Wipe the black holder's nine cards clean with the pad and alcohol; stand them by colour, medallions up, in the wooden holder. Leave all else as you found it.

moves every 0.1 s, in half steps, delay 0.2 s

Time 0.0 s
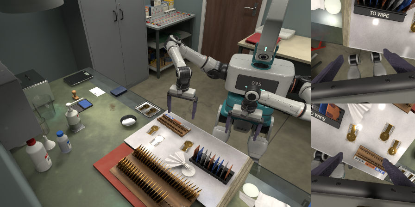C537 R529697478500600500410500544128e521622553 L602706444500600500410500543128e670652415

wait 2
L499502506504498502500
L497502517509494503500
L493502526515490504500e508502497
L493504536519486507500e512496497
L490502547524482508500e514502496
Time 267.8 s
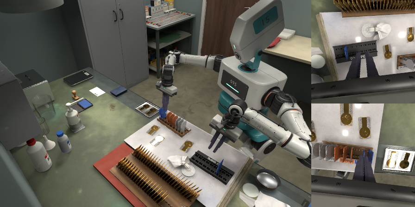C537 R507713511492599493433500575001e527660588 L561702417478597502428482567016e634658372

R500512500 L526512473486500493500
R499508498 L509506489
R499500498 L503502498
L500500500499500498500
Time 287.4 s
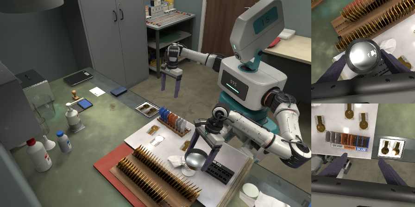C537 R515689522492599493433500574100e531649595 L537700402469594487462500592107e620660376

B500500486
B500500474
R499500503 L499498503 B500500463
B500500453
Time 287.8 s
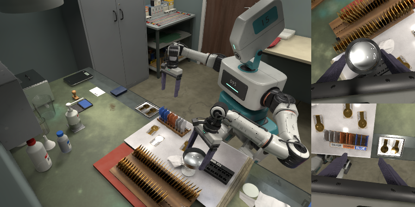C537 R515689525492599493435500576100e533649597 L534700404468594488464500593107e618660376

L498498501 B500500444
R501500502 L498500501 B500500437
B500500431
B500500427
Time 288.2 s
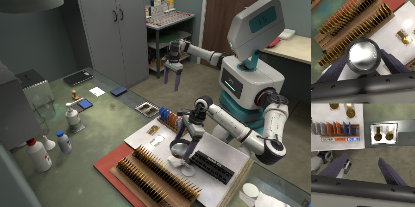C537 R519689543491599494448500585100e546649611 L519700421467594493479500598107e599660380

B500500424
L499498503 B500500423
B500500425
L500498500 B500500428
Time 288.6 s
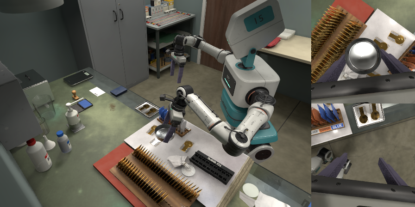C537 R529689569490599496468500595100e571649628 L502700450466594500502501600107e571660391

R500500500 L501500497501502502500 B500500432
B500500439
B500500447
B500500456
